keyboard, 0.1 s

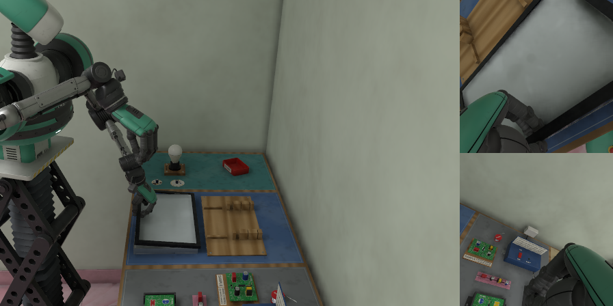R -177 543 1087, 0 100 0, 99 0 -17, 0, tips 14 39 125, 21 48 125, 4 50 125, -12 51 122, -28 53 109. L -259 969 1478, -41 91 9, -90 -39 -22, 0, tips 15 -40 124, 23 -53 125, 7 -54 124, -10 -43 56, -22 -41 51. Base. Camera 1015, 3 43 90, 100 -7 0

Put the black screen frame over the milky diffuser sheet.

L> f1 w1
